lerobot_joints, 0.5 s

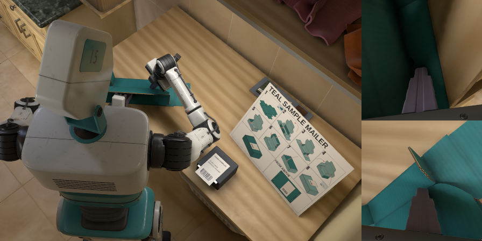R joints 36 22 -35 95 42 -92 85, 527 -117 46, 23 25 -94, -69 -64 -34, 0. L joints 47 18 -97 106 -13 -82 3, 479 -14 32, 84 -13 -53, -52 8 -85, 0. Torso joints 395. Base. Camera -417 -262 1430, 49 1 -87, 6 -100 2
{"right_j1.pos": 36.0, "right_j2.pos": 21.6, "right_j3.pos": -35.5, "right_j4.pos": 94.7, "right_j5.pos": 41.9, "right_j6.pos": -91.9, "right_j7.pos": 85.5, "right_grip.pos": 0, "left_j1.pos": 47.5, "left_j2.pos": 17.9, "left_j3.pos": -97.4, "left_j4.pos": 106.4, "left_j5.pos": -13.2, "left_j6.pos": -82.5, "left_j7.pos": 2.6, "left_grip.pos": 0, "t1.pos": 395.5, "forward.pos": 0.0, "left.pos": 0.0, "turn_left.pos": 0.0}

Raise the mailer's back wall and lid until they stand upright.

{"right_j1.pos": 39.6, "right_j2.pos": 23.6, "right_j3.pos": -31.7, "right_j4.pos": 87.5, "right_j5.pos": 53.8, "right_j6.pos": -88.7, "right_j7.pos": 66.7, "right_grip.pos": 0, "left_j1.pos": 48.4, "left_j2.pos": 18.1, "left_j3.pos": -95.8, "left_j4.pos": 106.9, "left_j5.pos": -7.7, "left_j6.pos": -81.8, "left_j7.pos": 0.3, "left_grip.pos": 0, "t1.pos": 394.8, "forward.pos": 0.0, "left.pos": 0.1, "turn_left.pos": 0.0}
